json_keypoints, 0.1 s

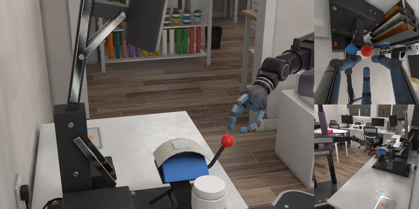R 176 740 300, 14 85 -50, -75 43 50, 29, tips 0 -23 147, 19 11 146, -19 11 146. Camera -298 1859 872, 52 -76 -39, -83 -56 -1
{"arm": {"points": [158.5, 637.4, 361.0, 194.2, 729.2, 288.2, 157.5, 749.9, 312.7], "thumb": [0.0, -23.2, 146.8], "index": [19.1, 10.9, 146.2], "middle": [-19.1, 10.9, 146.2]}}

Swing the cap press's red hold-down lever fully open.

{"arm": {"points": [159.2, 636.7, 351.6, 195.0, 728.6, 278.9, 158.0, 749.5, 303.7], "index": [19.4, 11.1, 146.3], "middle": [-19.4, 11.1, 146.3]}}
